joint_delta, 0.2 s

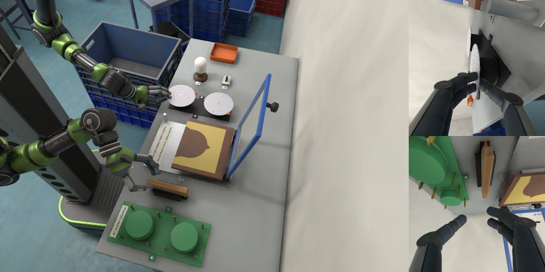R joints -22 -22 138 -56 -96 -60, 431 -233 990, 70 -11 -71, 15 99 0, 36, tips 0 -27 146, 12 26 146, -12 26 146. L joints -30 -38 121 -30 -59 55, 394 206 879, 94 26 -22, -21 -6 -98, 0, tips 0 7 144, 12 -5 146, -12 -5 146. Torso joints 650. Base. Camera 611 -550 1761, -3 54 -84, 99 10 3

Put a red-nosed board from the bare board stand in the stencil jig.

R500500500500500500501t500500500i500500500m500500500 L473488510446513552500t500472481i500523487m500523487 B500500500
